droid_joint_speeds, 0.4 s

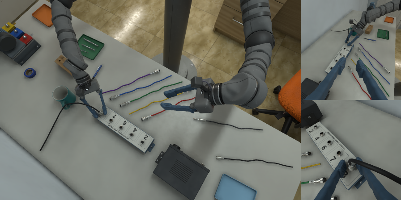R joints 55 54 -67 89 82 -46 12, 685 -283 62, 59 37 -72, 52 -85 0, 27. L joints 65 19 -34 70 -124 108 86, 651 30 292, 2 -80 -60, -99 8 -14, 30. Camera 869 40 897, -32 -11 -94, -18 98 -5

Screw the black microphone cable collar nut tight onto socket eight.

[-0.04, 0.02, -0.03, 0.27, -0.86, 0.00, 1.14, 0.90, 0.00, 0.00, 0.00, 0.00, 0.00, 0.00, 0.00, 0.75]
